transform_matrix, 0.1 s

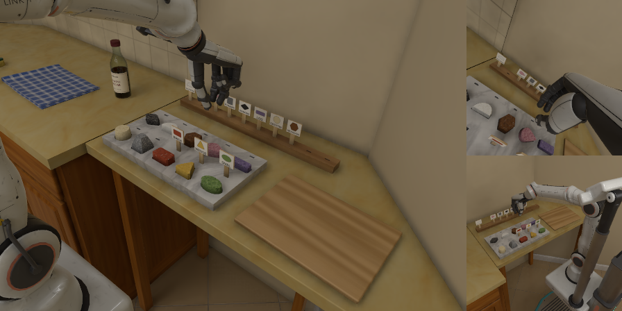R 635 66 172, 6 -2 -100, 100 -1 6, 16, tips 21 48 177, 34 85 178, 9 85 178, -14 58 93, -31 55 85. Base. Camera -27 -471 604, 67 46 -58, 59 -80 4
matrix: 0.014 0.998 0.063 0.635 1.000 -0.013 -0.017 0.066 -0.016 0.064 -0.998 0.172; gripper: 0.016; thumb: 0.021 0.048 0.177; index: 0.034 0.085 0.178; middle: 0.009 0.085 0.178; ring: -0.014 0.058 0.093; little: -0.031 0.055 0.085
base: 0.000 0.000 0.000

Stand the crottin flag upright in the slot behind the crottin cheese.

matrix: 0.023 0.997 0.071 0.678 1.000 -0.022 -0.015 0.035 -0.013 0.071 -0.997 0.171; little: -0.029 0.055 0.085
